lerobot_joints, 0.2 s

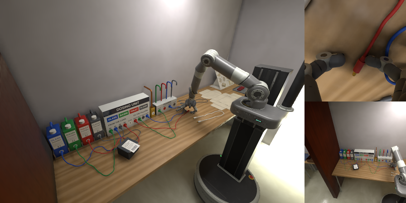R joints 68 57 -23 108 50 22 -81, 75 -521 7, -4 -10 -99, 54 -84 7, 36, tips 0 -31 158, 30 124 158, 0 29 160, -30 119 162. Torso joints 861. Base. Camera 1129 271 841, -51 -71 -48, -81 59 -1
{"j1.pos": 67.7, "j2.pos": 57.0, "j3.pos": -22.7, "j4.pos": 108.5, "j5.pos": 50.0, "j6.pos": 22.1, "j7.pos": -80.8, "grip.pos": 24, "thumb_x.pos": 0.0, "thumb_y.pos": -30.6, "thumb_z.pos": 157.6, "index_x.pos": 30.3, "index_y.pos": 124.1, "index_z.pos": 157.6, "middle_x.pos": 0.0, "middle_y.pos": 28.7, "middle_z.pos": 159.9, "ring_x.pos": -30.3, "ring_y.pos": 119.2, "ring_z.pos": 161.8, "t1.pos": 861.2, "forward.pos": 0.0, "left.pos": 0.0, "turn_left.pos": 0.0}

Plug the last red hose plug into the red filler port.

{"j1.pos": 66.8, "j2.pos": 56.5, "j3.pos": -22.6, "j4.pos": 110.0, "j5.pos": 51.5, "j6.pos": 21.1, "j7.pos": -79.1, "grip.pos": 18, "thumb_x.pos": 0.0, "thumb_y.pos": -27.7, "thumb_z.pos": 156.6, "index_x.pos": 30.3, "index_y.pos": 122.6, "index_z.pos": 158.1, "middle_x.pos": 0.0, "middle_y.pos": 23.2, "middle_z.pos": 157.9, "ring_x.pos": -30.3, "ring_y.pos": 123.2, "ring_z.pos": 158.3, "t1.pos": 861.2, "forward.pos": -0.1, "left.pos": 0.0, "turn_left.pos": 0.0}
